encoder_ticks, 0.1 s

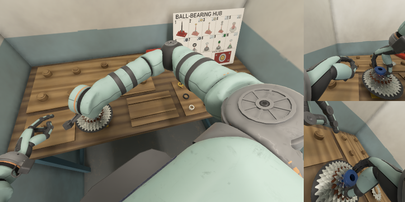R joints 72 32 -77 115 69 -110 130, 428 -7 100, 0 1 -100, 100 4 0, 54, tips 12 6 104, 18 73 105, 4 73 105. L joints 0 23 -13 137 50 -72 66, 388 111 137, 17 -68 -71, -98 -5 -19, 0, tips 28 -65 80, 24 -92 101, 4 -34 54. Torso joints 280. Base. Camera 95 -42 576, 41 -34 -84, -58 -81 5
2863,2417,1173,3356,2829,801,3526,54,12,6,104,18,73,105,4,73,105,2049,2311,1903,3611,2618,1230,2796,0,28,-65,80,24,-92,101,4,-34,54,280,0,0,2048

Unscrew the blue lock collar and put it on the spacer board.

2865,2415,1171,3353,2834,794,3528,54,12,6,104,18,72,105,4,73,105,2048,2311,1903,3611,2619,1231,2795,0,27,-66,80,24,-92,101,4,-34,54,280,0,0,2048
